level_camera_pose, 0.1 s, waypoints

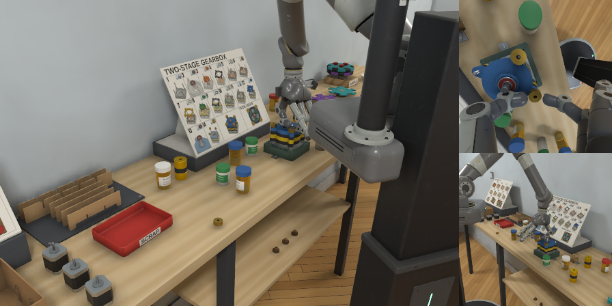R 221 539 1299, 5 99 -9, 46 -10 -88, 25, tips 0 -26 158, 30 116 164, 0 23 160, -30 125 156. Base. Camera 647, 1 44 90, 100 -1 0
R555635575505599491546490412025t500500500i500500500m500500500r500500500 B500500500

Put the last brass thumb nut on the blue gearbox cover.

R555634574505599491546490412026i500505495m500501501r500501500
